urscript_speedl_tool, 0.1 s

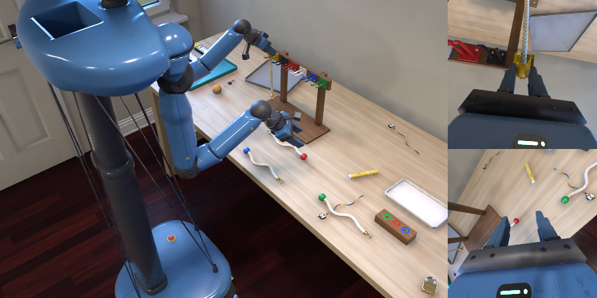R 207 1062 1240, 64 74 21, -2 28 -96, 55. L 143 987 1758, 55 73 40, -58 0 81, 28. Base. Camera 1288, -5 66 75, 100 7 0

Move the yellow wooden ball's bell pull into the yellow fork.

speedl(in_tool([0.000, 0.000, 0.000, 0.00, 0.00, 0.00]), a=5) # right
rq_move(106) # right
speedl(in_tool([0.011, -0.004, 0.032, 0.00, 0.00, 0.00]), a=5) # left
rq_move(200) # left
set_base([0.000, 0.000, 0.00])
